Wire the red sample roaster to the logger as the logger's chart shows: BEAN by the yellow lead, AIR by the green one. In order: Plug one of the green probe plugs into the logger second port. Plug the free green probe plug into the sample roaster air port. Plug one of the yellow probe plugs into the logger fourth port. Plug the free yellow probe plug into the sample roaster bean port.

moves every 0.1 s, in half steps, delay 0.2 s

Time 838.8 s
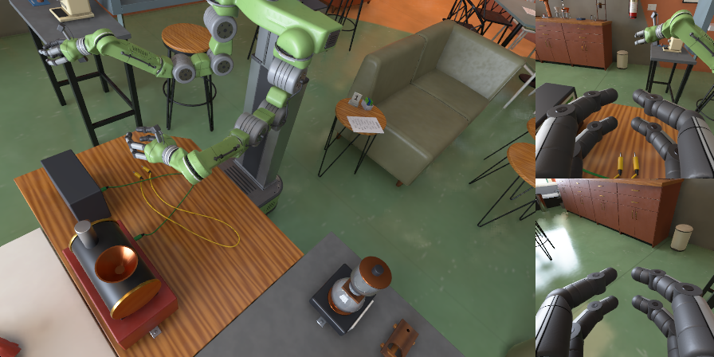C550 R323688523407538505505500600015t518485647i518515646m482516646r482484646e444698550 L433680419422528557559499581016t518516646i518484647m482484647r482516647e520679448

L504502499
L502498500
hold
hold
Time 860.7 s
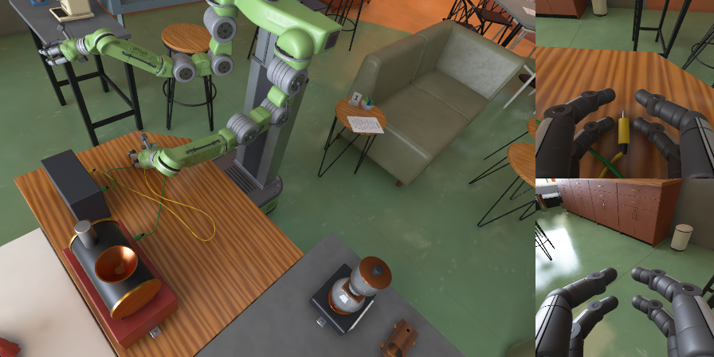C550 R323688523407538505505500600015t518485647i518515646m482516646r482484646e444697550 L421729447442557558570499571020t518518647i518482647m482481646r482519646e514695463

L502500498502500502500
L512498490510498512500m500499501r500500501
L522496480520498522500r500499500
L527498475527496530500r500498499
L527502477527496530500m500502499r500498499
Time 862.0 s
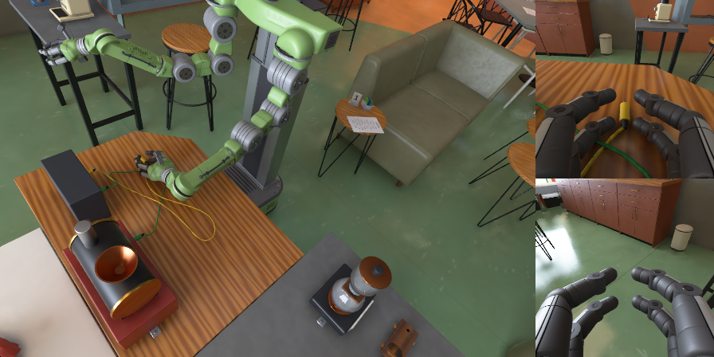C550 R323688523407538505505500600015t518485647i518515646m482516646r482484646e444697550 L427729441430531565568500573017t518516646i518483647m482483647r482518647e519699460

Lt500496500i500505500m500506499r500494499
Lt500496500i500505500m500506499r500493499
Lt500496500i500505499m500506499r500493499
Lt500496500i500506500m500503500r500499499
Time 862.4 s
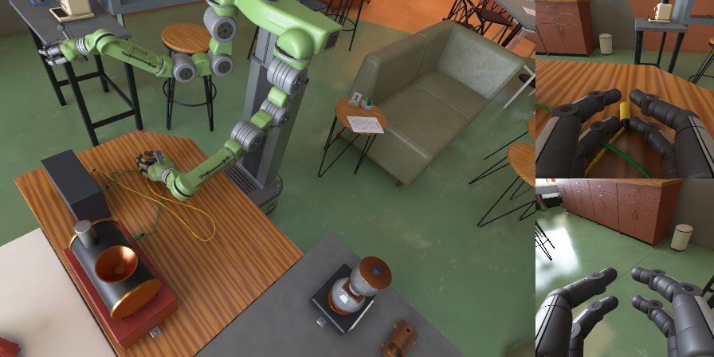C550 R323688523407538505505500600015t518485647i518515646m482516646r482484646e444697550 L427729441430531565568500573005t518511646i518490647m482489647r482513647e519699459

Lt500496500i500505500m500500499r500499499
Lt500496500i500505500m500500499
L502502502t500495500i500506500
Lt500494500i500506499r500499500
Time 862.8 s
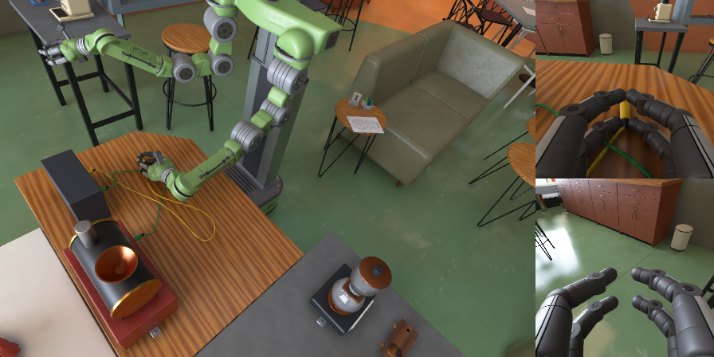C550 R323688523407538505505500600015t518485647i518515646m482516646r482484646e444697550 L427729441430531565568500573000t518507647i518494647m482490646r482512647e519699460

Lt500495499i500504498
Lt500491496i500513494m500510497r500489497
L502498502t500491495i500514493r500489496
L502490502r500489496
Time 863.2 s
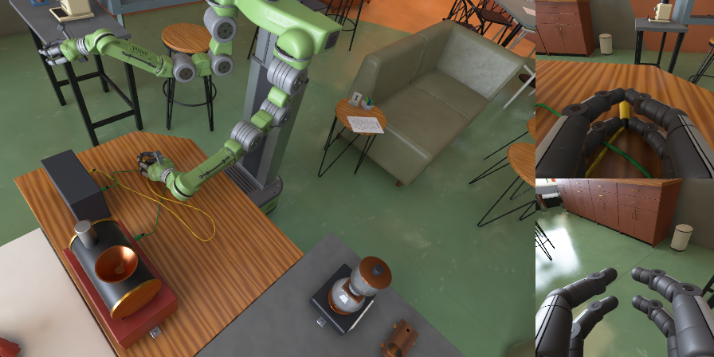C550 R323688523407538505505500600015t518485647i518515646m482516646r482484646e444697550 L427729441430531565568500573000t518505648i518494648m482490646r482512647e519699460

L502476498500494500500t500491495i500516493m500510496r500488495
L508458491500486500500t500490495i500517492m500511495r500487494
L524454472500478500500t500489495i500518492m500512495r500486494
L543460443500470502500t500488494i500519491m500514494r500485493
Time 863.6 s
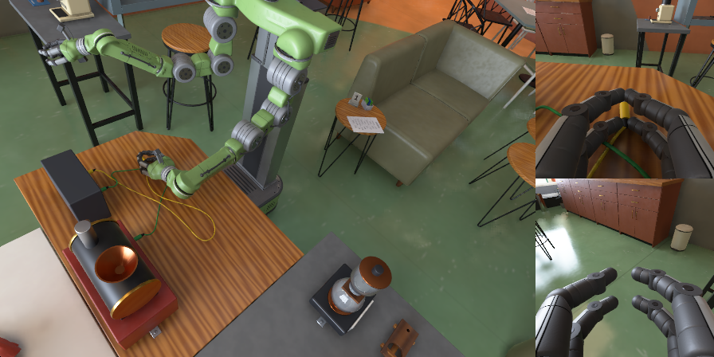C550 R323688523407538505505500600015t518485647i518515646m482516646r482484646e444697550 L427725440428531562565500576000t518505647i518494648m482491646r482511647e521699462

L556474421502466502500t500487494i500520490m500515493r500483492
L559486414502464502500t500486493i500521489m500516493r500482492
L560490412500462500500t500485493i500523488m500517492r500481491
L560492412500462500500t500484492i500524487m500518491r500480490
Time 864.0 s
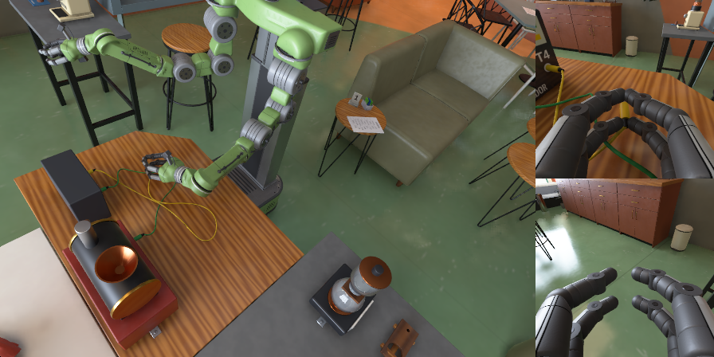C550 R323688523407538504505500600015t518485647i518515646m482516646r482484646e444697550 L437719425415530543545500589000t518505647i518495648m482492646r482511647e530700464

L559490414500464502500i500525486m500519490r500479489
L559492414500464502500t500483491i500526485m500521489r500477488
L557492413500462500500t500482490i500527484m500522489r500476488
L557492413500462500500t500481490i500528483m500523488r500475487
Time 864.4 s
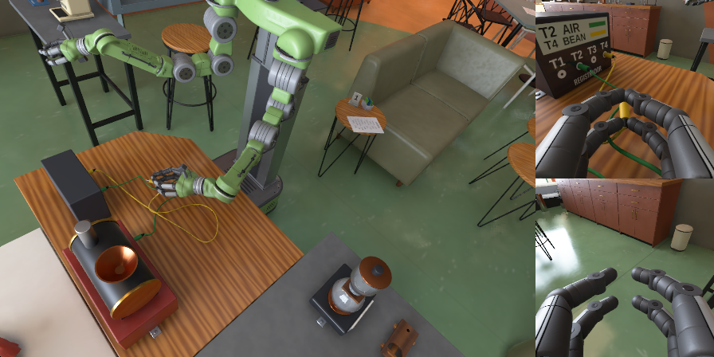C550 R323688523407538504505500600015t518485647i518515646m482516646r482484646e444697550 L449717405406530519520500598000t518505647i518495648m482492646r482510647e536701465

L557492413500462502500t500480489i500530482m500524487r500474486
L557492413500462502500i500531481m500525486r500473485
L557492413498462500500t500479488i500532480m500526485r500472484
L557492413498460500500t500478487i500533479m500527484r500471483
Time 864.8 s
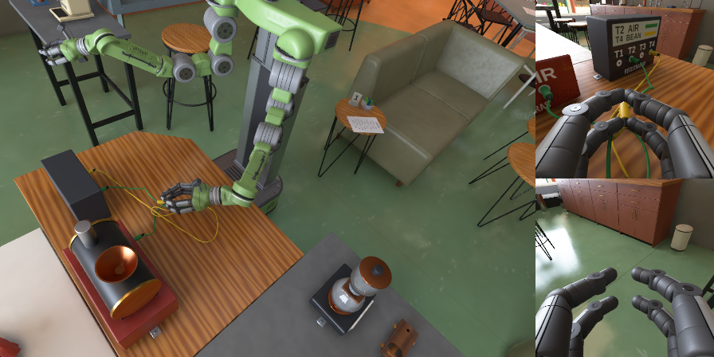C550 R323688523407538504505500600015t518485647i518515646m482516646r482484646e444697550 L460716386404529493493499600000t518505647i518495648m482492646r482510646e540702465

L557492413500460500500t500477487i500534478m500528484r500470483
L557490413500462500500t500477486i500535477m500529482r500469481
L557490413500462500500t500476486i500536476m500530482r500468481
L555492413500462502500t500475485i500537475m500531481r500467480
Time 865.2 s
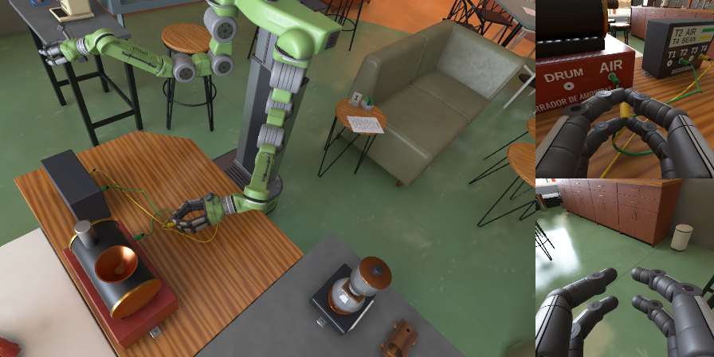C550 R323688523407538504505500600015t518485647i518515646m482516646r482484646e444697550 L471714369409529470469500595000t518504647i518495648m482492646r482510646e542702463

L553494412498460502500t500475484i500538473m500532479r500466478
L553498412498460500500t500474483i500539472m500533478r500465477
L541512426500466500500t500473482i500540471m500534477r500464476
L518530450500472500500t500473482i500541470m500535476r500463475
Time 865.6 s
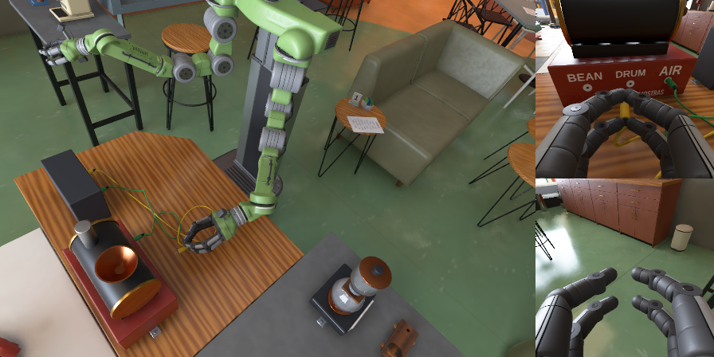C550 R323688523407538504505500600015t518485647i518515646m482516646r482484646e444697550 L485713347422528444442500581000t518504647i518495648m482493646r482510646e543701458

L503534476498482500500t500472482i500541469
L497518493t500471481i500542467m500537474r500462473
Lt500471480i500543466m500537473r500461472
L499498504500498500500t500470479i500544465m500538472r500460471
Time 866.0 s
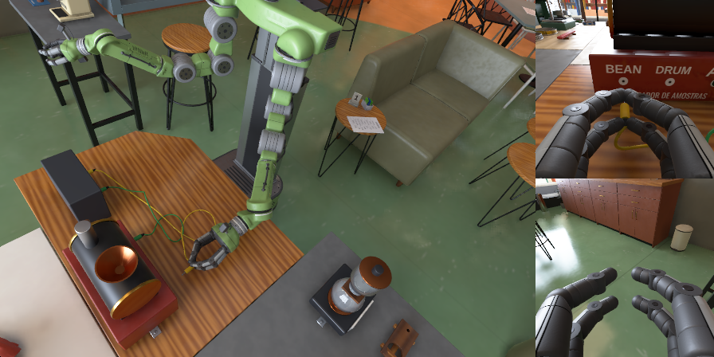C550 R323688523407538505505500600015t518485647i518515646m482516646r482484646e444697550 L487719339430527434432500573000t518504647i518495648m482493646r482509646e542702457

Li500545464m500539471r500459470
L500500502t500469478i500545463m500540470r500458469
Lt500468478i500546462m500541469r500458468
L493498495498502502500t500468477i500547460m500542468r500457467e496490489
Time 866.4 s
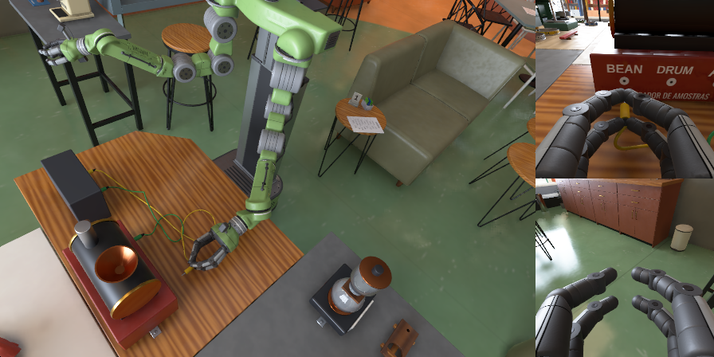C550 R323688523407537505505500600015t518485647i518515646m482516646r482484646e444697550 L487719339430527434431500572000t518504646i518495648m482493646r482509646e542702457

L483498482495504505500t500467476i500548459m500542467r500456466
L475498473493504507500t500466475i500548457m500543465r500455464
L473500470492504509500t500466474i500549456m500544464r500455463
L475496473t500465474i500549455m500544463r500454462
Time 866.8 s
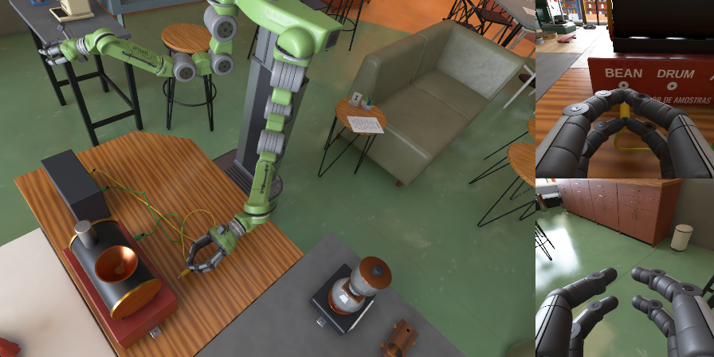C550 R323688523407538505505500600015t518485647i518515646m482516646r482484646e445696550 L484719336428524434432500574000t518504646i518495648m482493646r482509646e541701453

L483496482497502504500t500465473i500550454m500545462r500453461
L490496490t500464472i500551452m500546460r500453459
L493498495t500464471i500551451m500546459r500452458
L493498495t500463471i500552450m500547458r500452457
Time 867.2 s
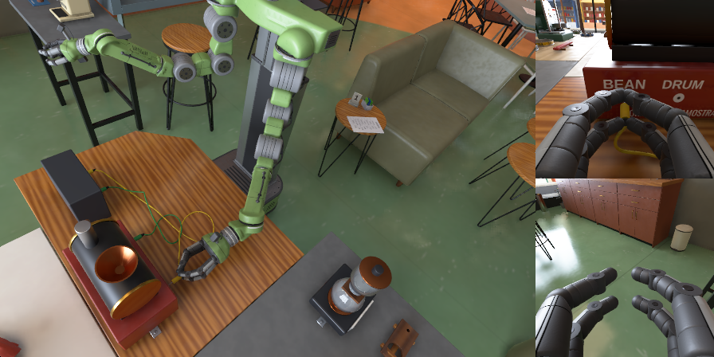C550 R323688523407538505505500600015t518485647i518515646m482516646r482484646e445696550 L479719331426520435434500575000t518503646i518495648m482493646r482509646e539701448

L493498497t500463470i500552448m500547457r500451456
L493498495t500462469i500553447m500548456r500451455
L491498492i500553446m500549455r500450454
L488498490t500462468i500553445m500549454r500450453
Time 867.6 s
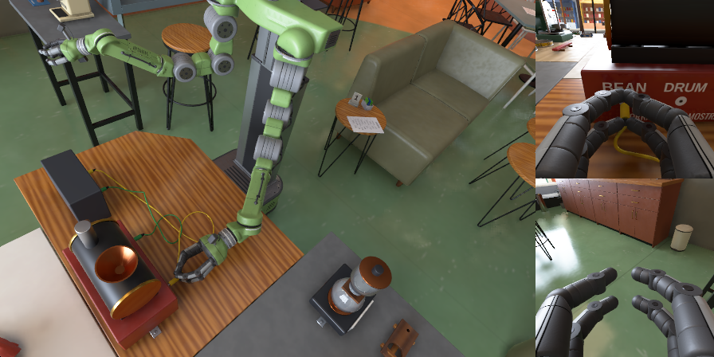C550 R323688523407537505505500600015t518485647i518515646m482516646r482484646e445696550 L478719330427520435434500575000t518503646i518495648m482493645r482509646e539700446

L486498489
L484498487
L481498484
L481498482
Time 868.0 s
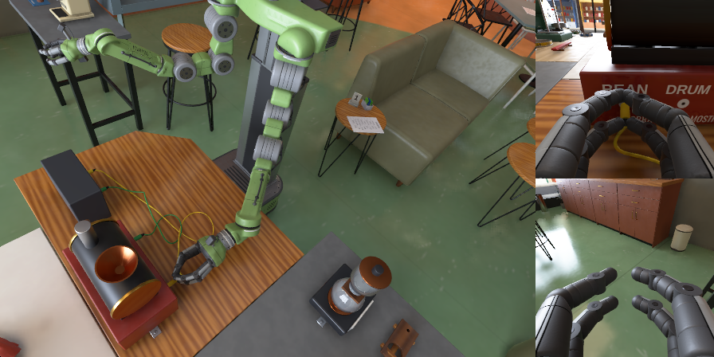C550 R323687523407537504505500600015t518485647i518515646m482516646r482484646e445696550 L477719328427520435434500575000t518503646i518495648m482493645r482509646e538699444

L486498487
hold
hold
L491500494
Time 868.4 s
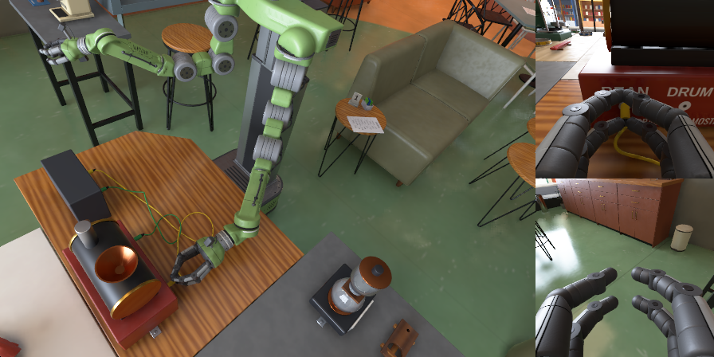C550 R324687523407537504505500600015t518485647i518515646m482516646r482484646e444696550 L476718328426521436434500575000t518503646i518495648m482493645r482510646e537698443

L496500499
L498500502
L498500502
L498500502
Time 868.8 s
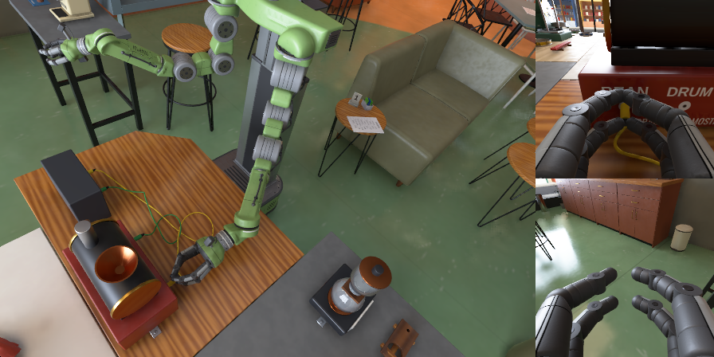C550 R323688523407537505505500600015t518485647i518515646m482516646r482484646e444696550 L476718328427520435434500575000t518503646i518495648m482493645r482509646e538699444

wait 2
Lt500463469i500553446m500548455r500450454
Lt500472479i500544463m500539469r500459468
Lt500494494i500517488m500515491r500483490
Lt500510501i500493498m500495501r500504500
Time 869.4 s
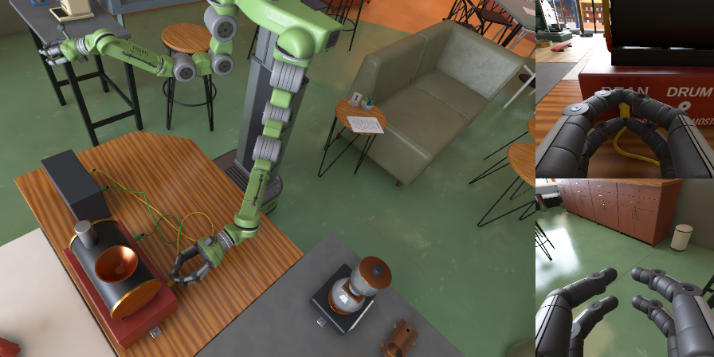C550 R323688523407537505505500600015t518485647i518515646m482516646r482484646e445696550 L476718328427520435434500575000t518503646i518495648m482493645r482509646e538699444

Lt500511501i500489499m500492501r500507501
Li500490501m500491502r500507501
Lm500493501
Lm500498500r500502500
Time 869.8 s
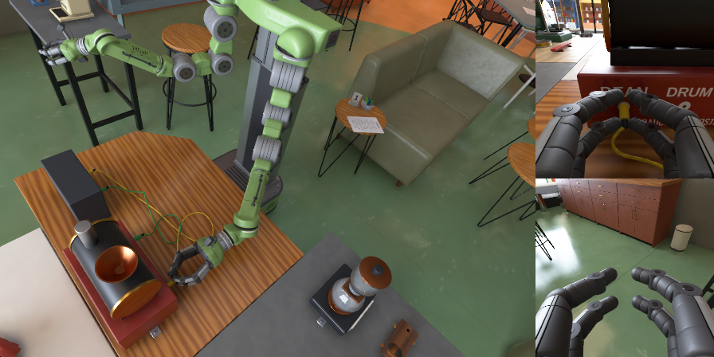C550 R323688523407538505505500600015t518485647i518515646m482516646r482484646e445696550 L476719328426520435434500575011t518514646i518487646m482486646r482515646e537700444

Lm500501500r500499500
Lr500499500
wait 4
L500496502
hold
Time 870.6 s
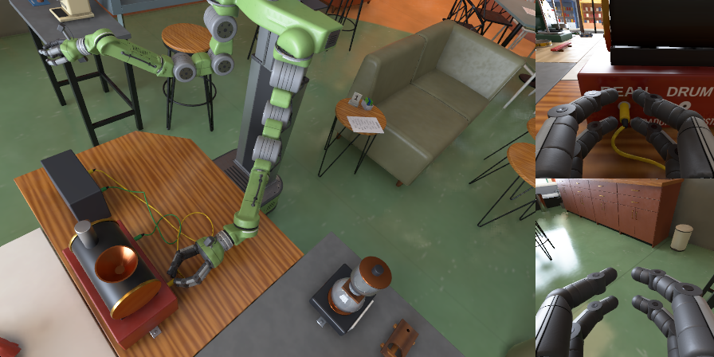C550 R323688523407538505505500600015t518485647i518515646m482516646r482484646e445696550 L476719328427520435434500575015t518515647i518485647m482484647r482516647e538700444

L502496502
hold
hold
L512482512
L522466523503500496500t500503500i500497500m500497500r500503500
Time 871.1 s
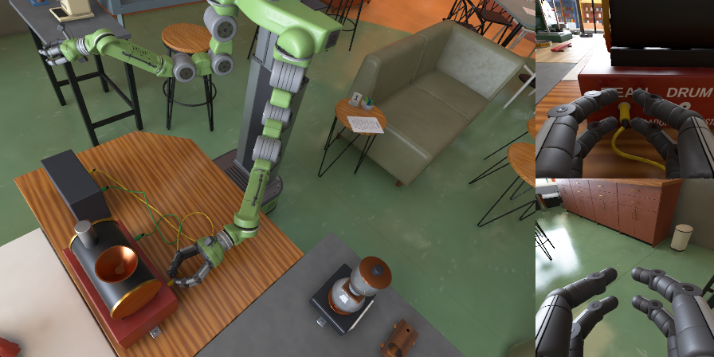C550 R323688523407538505505500600015t518485647i518515646m482516646r482484646e445696550 L476718328427520435434500575015t518515647i518485647m482484647r482516647e538699444

L531452530508500489500t500508500i500491500m500492500r500508500
L534446535516500483500t500513500i500486500m500487500r500513500
L538444536520500479500t500516500i500483500m500483500r500517500
L540446536521500477500t500515500i500485500m500484500r500516500
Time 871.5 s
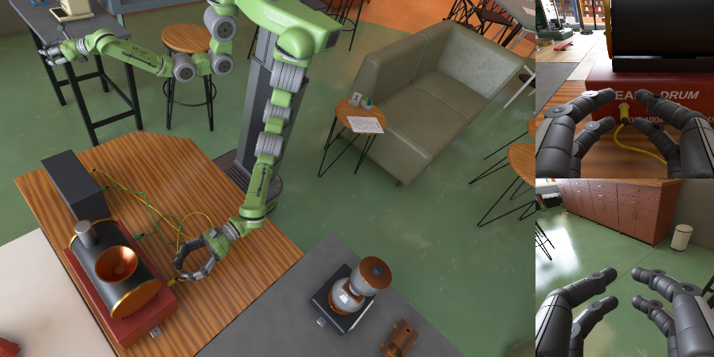C550 R323688523407537505505500600015t518485647i518515646m482516646r482484646e445696550 L482710333428528436434500575030t518523647i518477647m482478647r482522647e540695449

L540446536521500476500i500490500
L538448536521502477500m500495500r500505500
L535450531518502479500t500501500
L530460526516500483500
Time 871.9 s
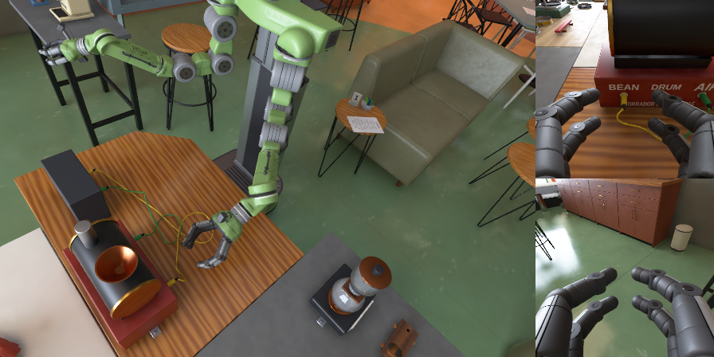C550 R323688523407538505505500600015t518485647i518515646m482516646r482484646e445696550 L490700341434548442434500575059t518538647i518463647m482463647r482537647e542686452

L517476516510500490500
L507492507
L502500502502500498500
hold
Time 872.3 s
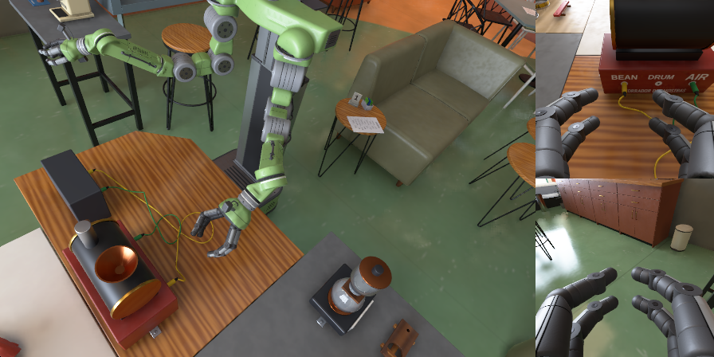C550 R323688523407537505505500600015t518485647i518515646m482516646r482484646e445696550 L494695344439557445434500575060t518538647i518462647m482462647r482538647e542681452

hold
hold
hold
hold
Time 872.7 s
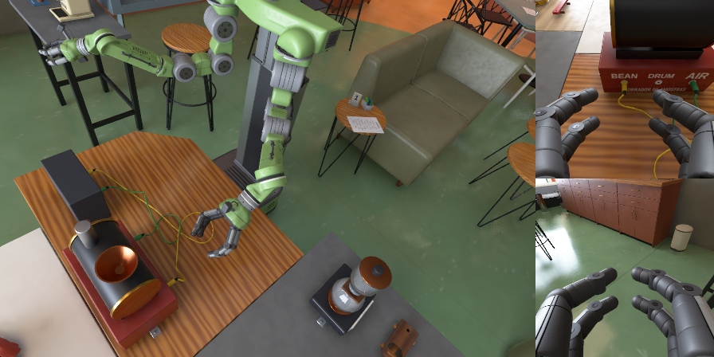C550 R323688523407538505505500600015t518485647i518515646m482516646r482484646e445696550 L494695344439558446434500575060t518538647i518462647m482462647r482538647e542680452

hold
hold
hold
hold
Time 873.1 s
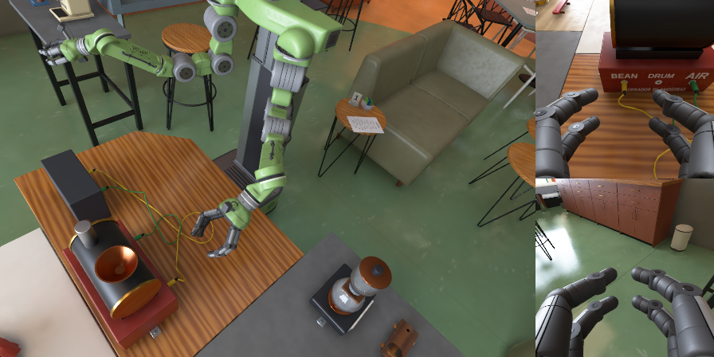C550 R323688523407538505505500600015t518485647i518515646m482516646r482484646e445696550 L494695344439558446434500575060t518538647i518462647m482462647r482538647e542680452

hold
hold
hold
hold
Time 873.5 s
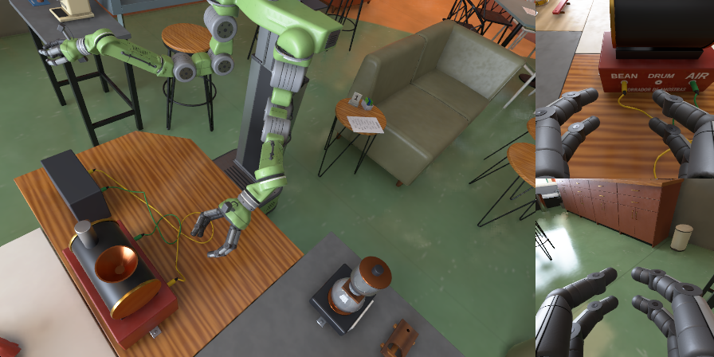C550 R323688523407538505505500600015t518485647i518515646m482516646r482484646e445696550 L494695344439558446434500575060t518538647i518462647m482462647r482538647e542680452

done
